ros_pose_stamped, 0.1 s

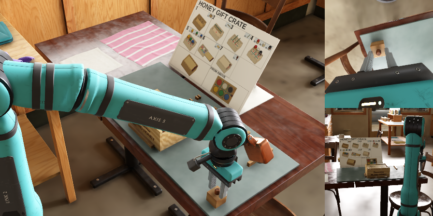R 430 -379 61, 0 0 -100, 33 94 0, 33. Camera -256 -649 934, 65 43 -63, 56 -83 1
pose: {position: {x: 0.4304, y: -0.3785, z: 0.0613}, orientation: {x: -0.168, y: -0.986, z: 0.000, w: 0.000}}
gripper: {position: 0.0330}

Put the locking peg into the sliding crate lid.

pose: {position: {x: 0.4307, y: -0.3785, z: 0.0579}, orientation: {x: -0.168, y: -0.986, z: 0.001, w: 0.000}}
